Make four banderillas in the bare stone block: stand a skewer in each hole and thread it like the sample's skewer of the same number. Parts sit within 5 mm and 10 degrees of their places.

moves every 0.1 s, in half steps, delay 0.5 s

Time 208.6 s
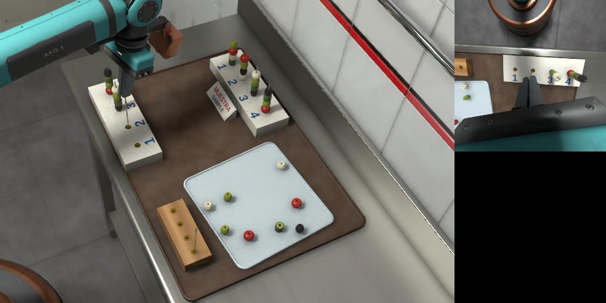C552 R456745476485598485432501573001

R499498498
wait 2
R498506497502500499500
R497512495
R497514495
R498514497502500499500
R499518498
R497522499
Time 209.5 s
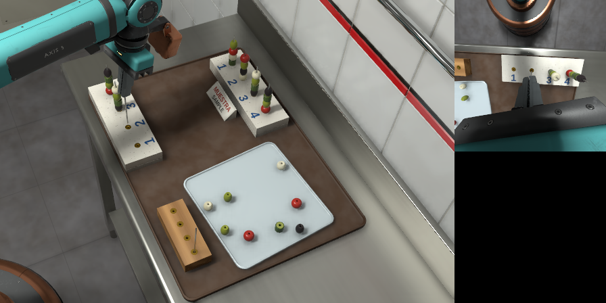C552 R456745476485598486432500574001

R497524499
R497522499
R499516498
R499512498
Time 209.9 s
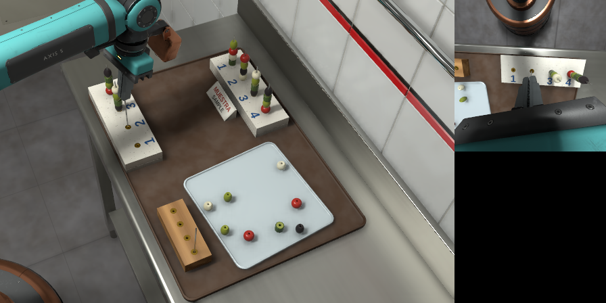C552 R456747475485598487432500574001

hold
hold
hold
hold
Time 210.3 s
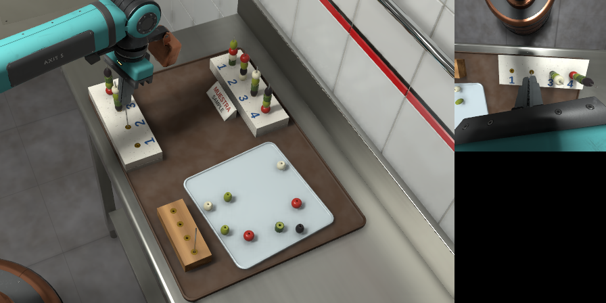C552 R456751476485598487432500574001

R499498498500500500527
hold
hold
hold
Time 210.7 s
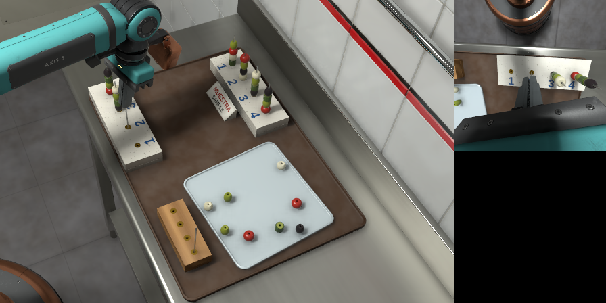C552 R456753475485598487432500574001

R497488499
R497470499
R505452492500502500500
R518440480498506501500
R539448457497512502500
